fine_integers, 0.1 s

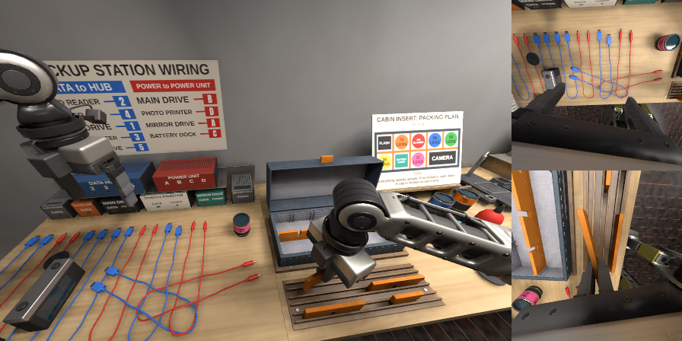R 329 -109 113, 0 0 -100, -85 -53 0, 7. L 330 351 272, 0 0 -100, 0 -100 0, 110. Base. Head 9 34. Camera 127 13 506, 82 12 -57, 15 -99 0
32851,-10877,11277,27452,-15247,10,736,33017,35075,27231,31409,7,2,11000,0,0,0,1489,6013

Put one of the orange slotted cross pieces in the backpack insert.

34319,-10555,11477,28621,-12922,12,2,33022,35078,27255,31407,7,7,11000,0,-2,-1,1466,6003
